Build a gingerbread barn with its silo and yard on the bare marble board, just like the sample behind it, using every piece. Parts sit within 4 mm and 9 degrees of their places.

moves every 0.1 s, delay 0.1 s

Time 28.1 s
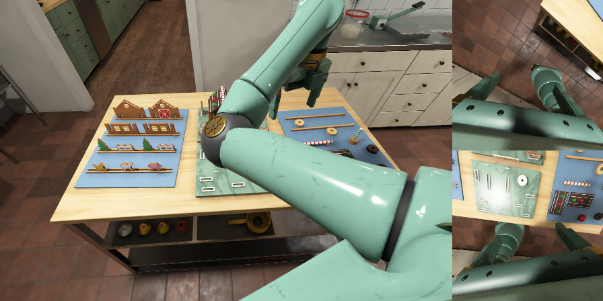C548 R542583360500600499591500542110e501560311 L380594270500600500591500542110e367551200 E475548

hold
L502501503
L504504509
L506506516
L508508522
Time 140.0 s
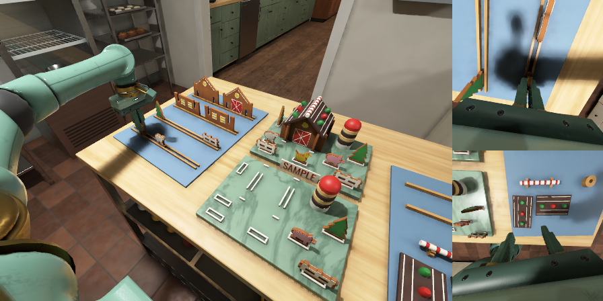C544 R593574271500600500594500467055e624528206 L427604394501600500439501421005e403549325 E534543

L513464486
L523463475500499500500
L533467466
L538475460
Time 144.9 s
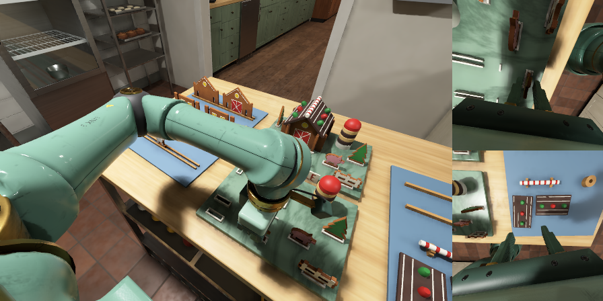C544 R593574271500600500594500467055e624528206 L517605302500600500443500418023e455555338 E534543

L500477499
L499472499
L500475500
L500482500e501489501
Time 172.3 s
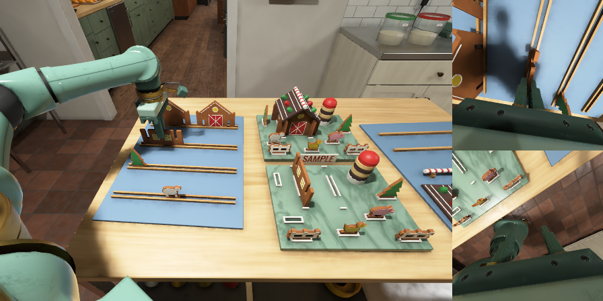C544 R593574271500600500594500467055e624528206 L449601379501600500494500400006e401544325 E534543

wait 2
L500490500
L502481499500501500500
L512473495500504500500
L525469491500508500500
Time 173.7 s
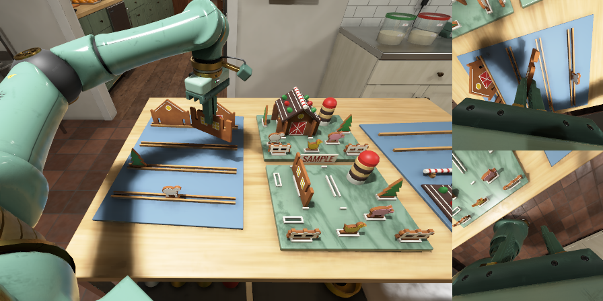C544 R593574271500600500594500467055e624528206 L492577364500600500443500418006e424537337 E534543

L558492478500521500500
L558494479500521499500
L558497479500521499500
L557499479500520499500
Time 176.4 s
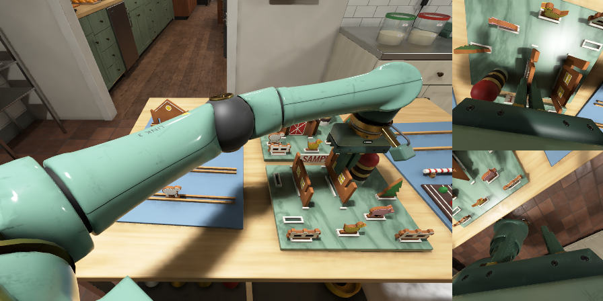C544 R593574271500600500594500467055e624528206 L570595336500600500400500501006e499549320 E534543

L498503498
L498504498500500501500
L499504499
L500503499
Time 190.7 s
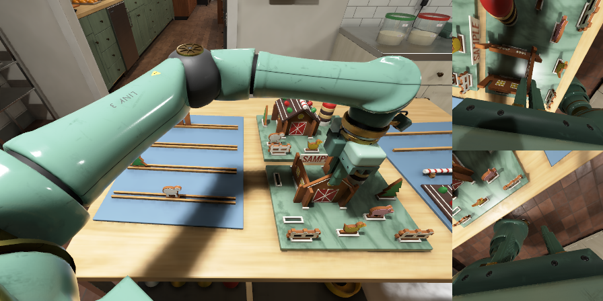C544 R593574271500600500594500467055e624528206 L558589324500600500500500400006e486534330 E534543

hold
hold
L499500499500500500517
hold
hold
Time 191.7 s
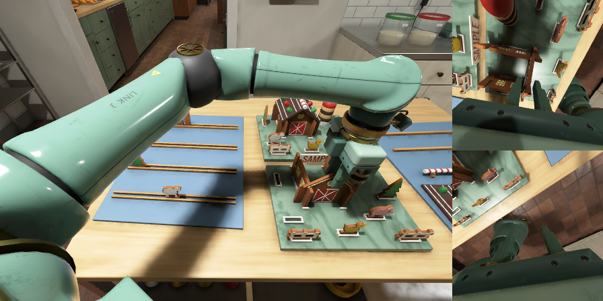C544 R593574271500600500594500467055e624528206 L558588324500600499500499400023e487533330 E534543

L496470502
L487468508
L475470517500501500500
L464475524
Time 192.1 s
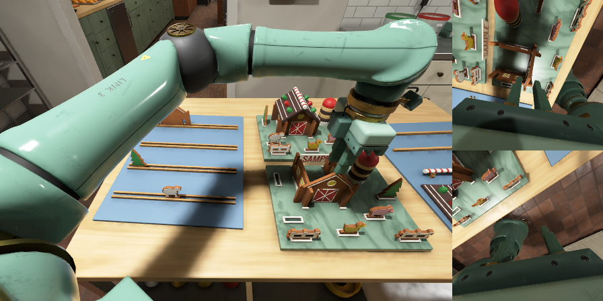C544 R593574271500600500594500467055e623528206 L556577326500600499500499400023e484526330 E534543

L457479529
L453483532
L451486532500501501540
L451489533500501501540
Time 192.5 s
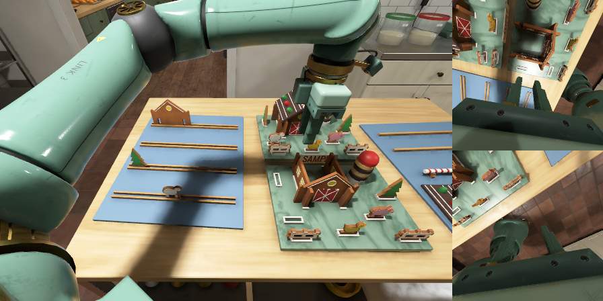C544 R593574271500600500594500467055e624528206 L539567338501600499499499400023e467522336 E534543

L450492533500501501540
L450494533500501501513
L450494533
L451496533
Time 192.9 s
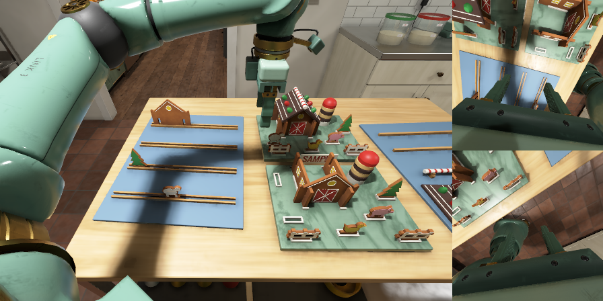C544 R593574271500600500594500467055e624528206 L517563352501600500497500400070e447522338 E534543

L450498534500501501500
L450499533
L450500533
L450502533501501501500
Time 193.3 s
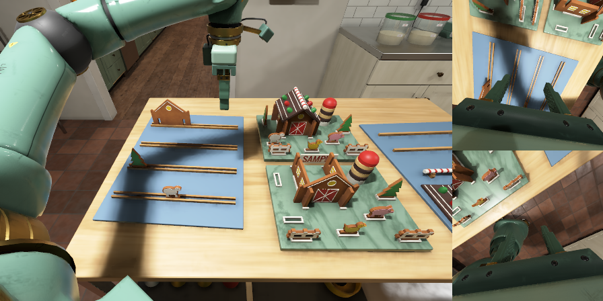C544 R593574271500600500594500467055e624528206 L496562367501600499496499400070e432524337 E534543

L451503533
L451505533
L451508533
L452511532500501501500
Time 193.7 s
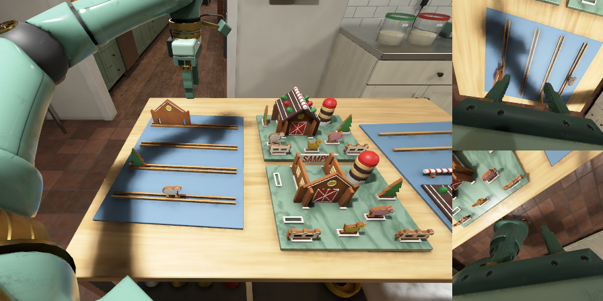C544 R593574271500600500594500467055e624528206 L475564381501600500495500400070e422528335 E534543

L455514530
L461518526
L469520521
L481519513
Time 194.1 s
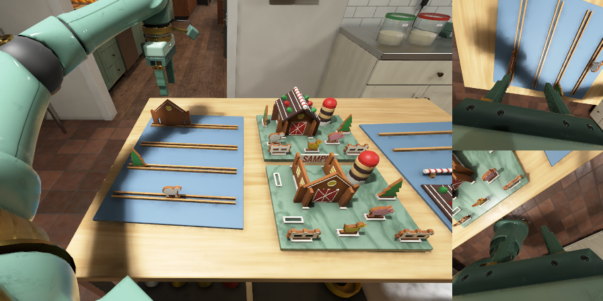C544 R593574271500600500594500467055e624528206 L456570394500600499494499400070e419533335 E534543

L491517506
L497511502501501500500
hold
L500500500501500500500
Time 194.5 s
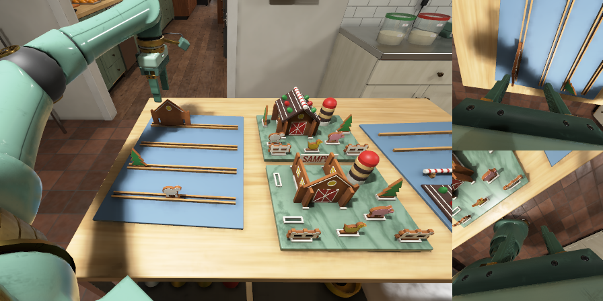C544 R593574271500600500594500467055e624528206 L450577398500600499493499400070e418536335 E534543

hold
L500499500500500500460
L500501506
L501504515
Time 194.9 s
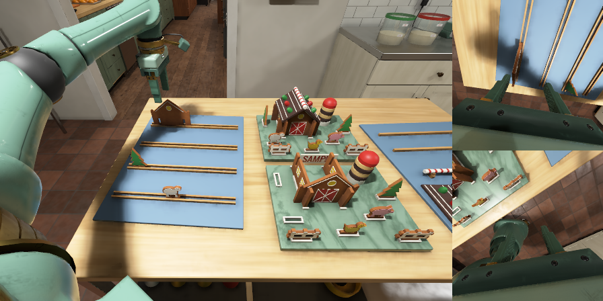C544 R593574271500600500594500467055e624528206 L450577398500600500493500400067e418536335 E534543

L502510518501500499500
L502516517
L500520512
L500522505
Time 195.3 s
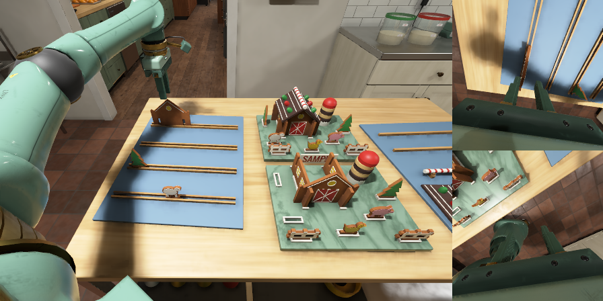C544 R593574271500600500594500467055e624528206 L451581405501600500493500400030e426537337 E534543

L499521501
L499517500
L500510500
L500504499
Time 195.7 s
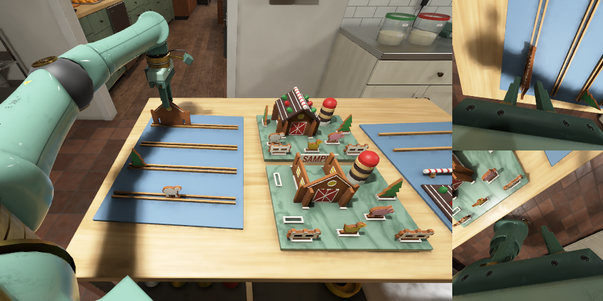C544 R593574271500600500594500467055e624528206 L451590406501600500494500400030e427541338 E534543

hold
L499499499500500500477
L500499500
hold
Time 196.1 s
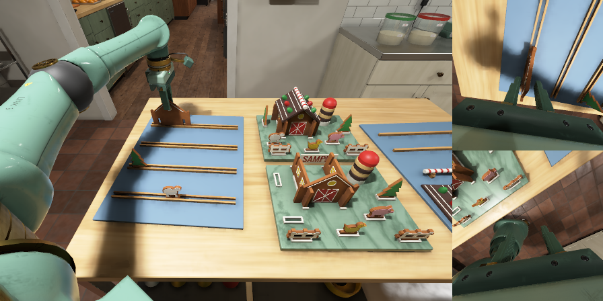C544 R593574271500600500594500467055e624528206 L451591406501600500493501400007e427542338 E534543

L500499500500500500497
hold
hold
L500491499501500500506
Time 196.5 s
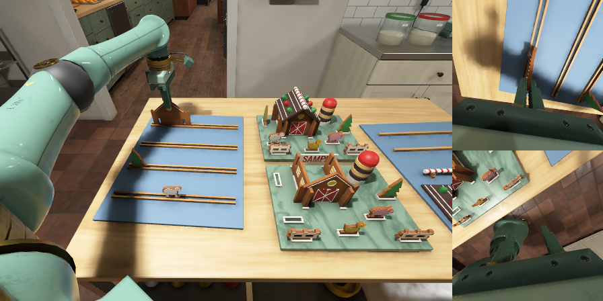C544 R593574271500600500594500467055e624528206 L451591406501600500493500400006e427542338 E534543

L502482498
L509473494
L519470489
L531469482499500500500
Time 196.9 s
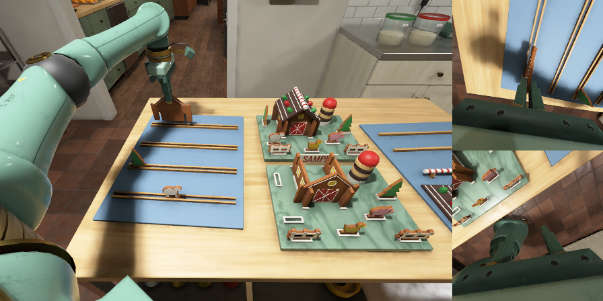C544 R593574271500600500594500467055e624528206 L453583405501600501493502400006e427539337 E534543

L541471477499499500500
L547475474
L548479472
L549481472499499500500
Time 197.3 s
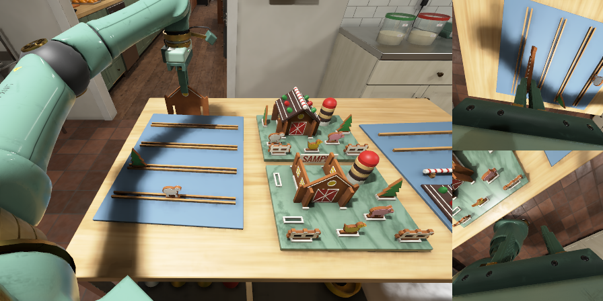C544 R593574271500600500594500467055e624528206 L471571395501600501494501400006e428534338 E534543

L550483472
L552485471
L551487471500499500500
L550489471
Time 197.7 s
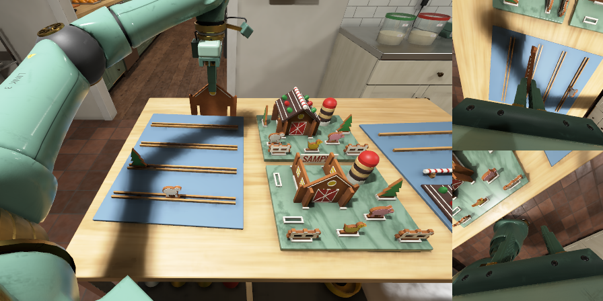C544 R593574271500600500594500467055e624528206 L496564381500600501496501400006e440528339 E534543

L551490471
L551492471499499499500
L551493472
L550494472500499500500
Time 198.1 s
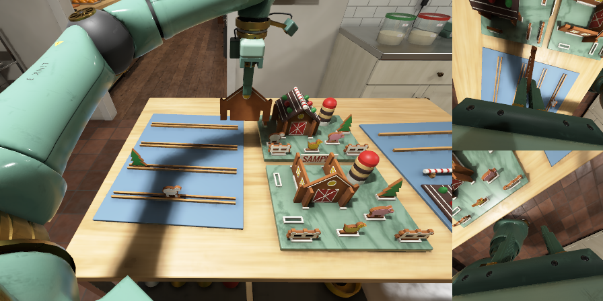C544 R593574271500600500594500467055e624528206 L515561371500600500497500400006e451524339 E534543

L550496471
L551498471
L551501471500499499500
L550505472
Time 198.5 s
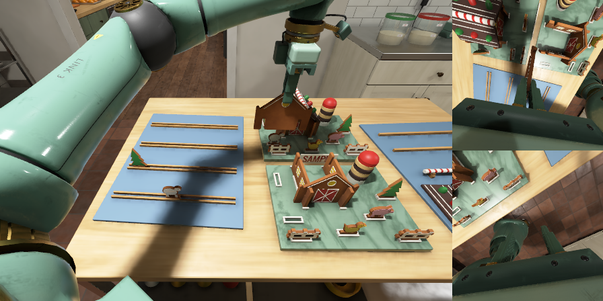C544 R593574271500600500594500467055e624528206 L537560358499600500498500400006e469521335 E534543

L546510474
L537515479
L527518485
L515518491
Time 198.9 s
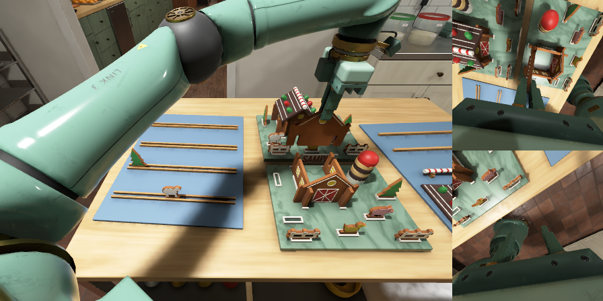C544 R593574271500600500594500467055e623528206 L557566347499600500499500400006e489524327 E534543

L505515496
L501508499
hold
hold
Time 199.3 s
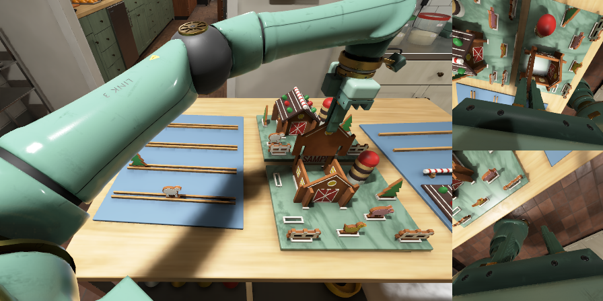C544 R593574271500600500594500467055e624528206 L559570346500600500499500400006e490526327 E534543

L499500500
L499500500500499500500
L498502499
L498503499
L499504499
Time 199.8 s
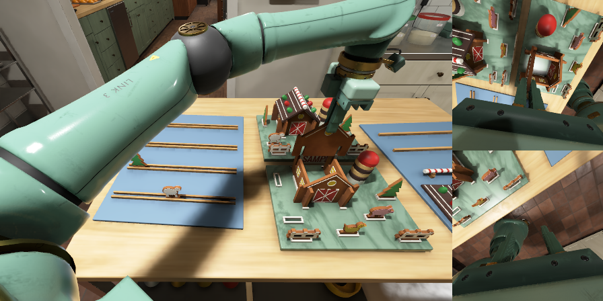C544 R593574271500600500594500467055e624528206 L558571346500600500500500400006e490527327 E534543

L500505499
L500505499
L499504500500500499500
L499504500
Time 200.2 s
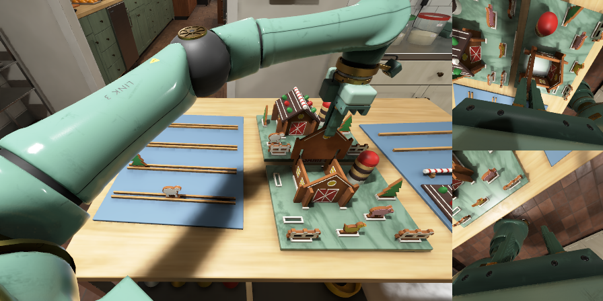C544 R593574271500600500594500467055e624528206 L558573346500600500500500400006e489528328 E534543

L500505499
L500505499
L499505499
L499504500
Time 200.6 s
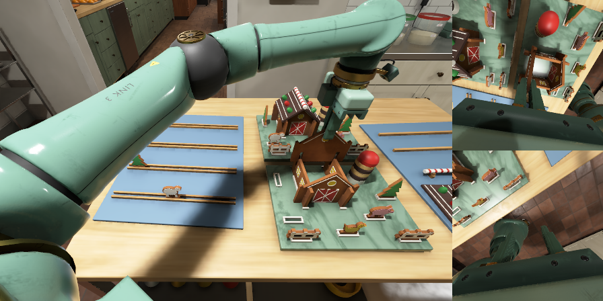C544 R593574271500600500594500467055e624528206 L558576346501600500500500400006e489529328 E534543

L499504500
L500504499
L500505499
L500505500
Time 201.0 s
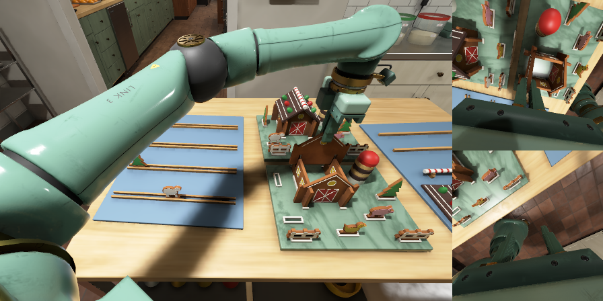C544 R593574271500600500594500467055e624528206 L558578346501600500500500400006e488531329 E534543

L499505500
L499504499
L500504499
L500505499
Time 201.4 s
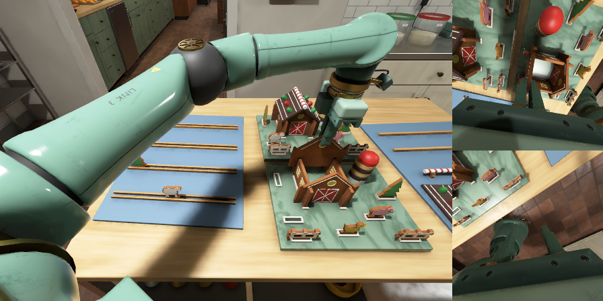C544 R593574271500600500594500467055e624528206 L558580346501600500500500400006e488532329 E534543

L500505499
L499504500
L499504500
L500505500
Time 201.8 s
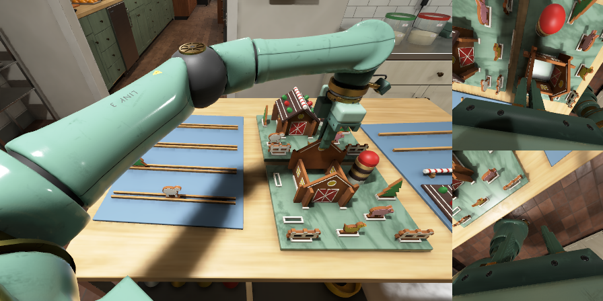C544 R593574271500600500594500467055e624528206 L558583346501600500500500400006e488533329 E534543

L500505499
L500505499
L499504499
L499504500
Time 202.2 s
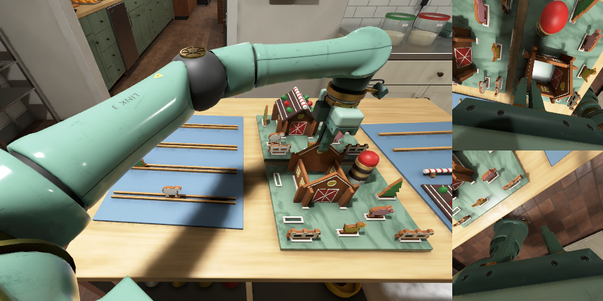C544 R593574271500600500594500467055e624528206 L558585346500600500500500400006e488535329 E534543

L500504500
L500505499
L500505499
L499505499
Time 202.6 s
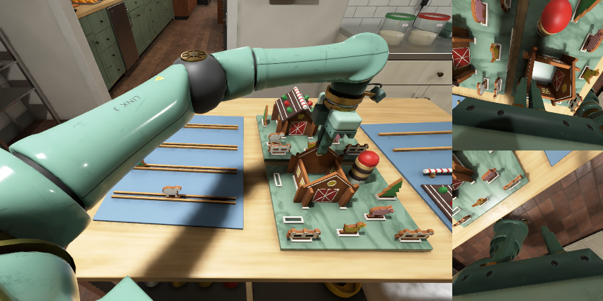C544 R593574271500600500594500467055e624528206 L558588346500600500500500400006e488537329 E534543

L499504499
hold
L500502500
hold
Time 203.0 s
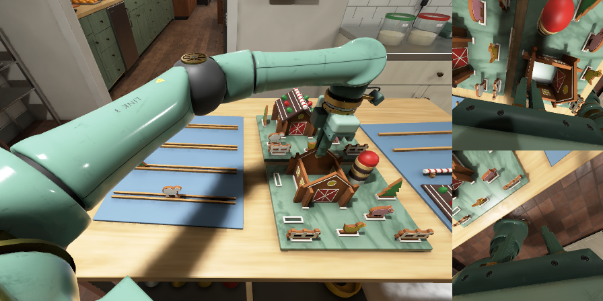C544 R593574271500600500594500467055e624528206 L558589346500600500500500400006e488537329 E534543

hold
L500500500
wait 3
L500499500500500500500
hold
hold
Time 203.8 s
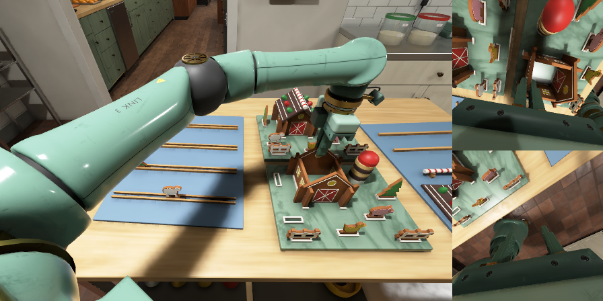C544 R593574271500600500594500467055e624528206 L558589346500600499500499400006e488537329 E534543

hold
L499499499500500500517
hold
hold
hold
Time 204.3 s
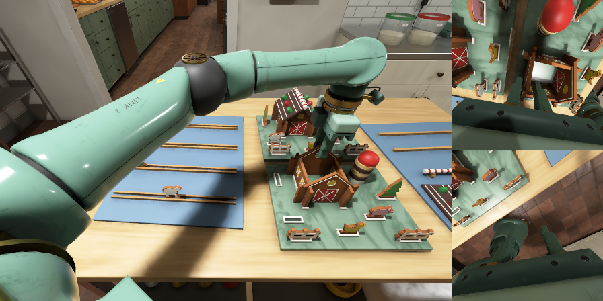C544 R593574271500600500594500467055e624528206 L558589346500600499500499400023e488537329 E534543

hold
L500496500
L500490500
L499481499
L499473499
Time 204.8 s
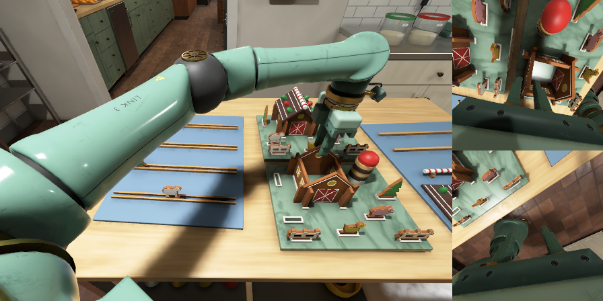C544 R593574271500600500594500467055e624528206 L558586346500600499500499400023e488536329 E534543

L500473500
L500481500501500500500
L499489500
hold
